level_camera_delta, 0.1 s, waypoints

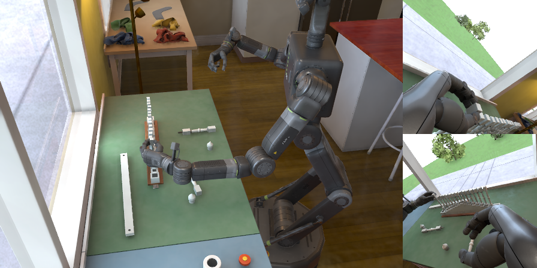R 90 816 1667, 13 50 -86, -99 0 -15, 24, tips 15 27 124, 24 66 125, 6 66 125, -10 40 66, -22 39 59. L -204 893 1153, -15 7 99, 99 0 15, 10, tips 15 -33 124, 23 -58 125, 7 -58 125, -10 -43 56, -22 -41 51. Base. Camera 1893, 0 59 80, 100 0 0

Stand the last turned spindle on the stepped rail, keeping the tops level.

R500500500500500500501t501499500i500500500m500500500r500500500l500500499 L499510501500500500490t502479492i498510496m499511495r500500500l501500501 B500500500
